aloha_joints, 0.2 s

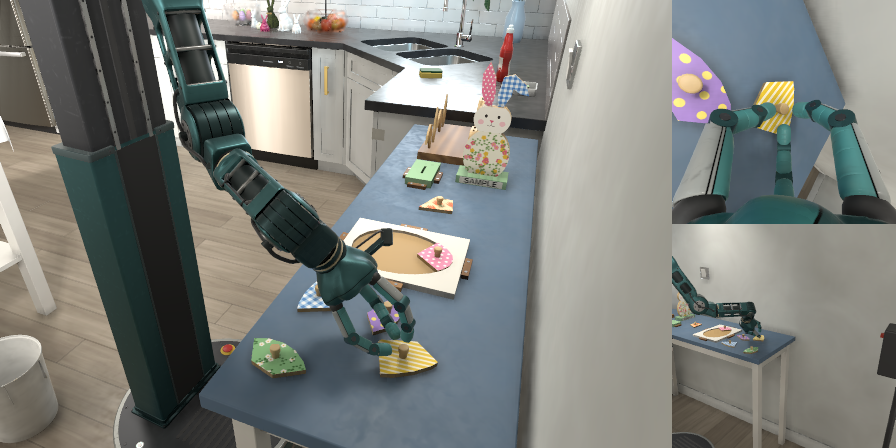R joints 32 23 64 39 -88 16, 582 -170 42, 69 -3 -72, 32 -88 35, 24, tips 0 -20 152, 18 10 152, -17 10 152. Torso joints 804. Base. Camera 723 -670 536, -37 78 -51, 90 43 1
[0.551, 0.407, 1.125, 0.682, -1.544, 0.280, 0.16, 0.000, -0.020, 0.152, 0.018, 0.010, 0.152, -0.017, 0.010, 0.152, 0.804, 0.000, 0.000, 0.000]

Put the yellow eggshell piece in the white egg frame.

[0.442, 0.289, 1.331, 0.628, -1.339, 0.693, 0.17, 0.000, -0.020, 0.152, 0.018, 0.010, 0.152, -0.017, 0.010, 0.152, 0.804, 0.000, 0.000, 0.000]
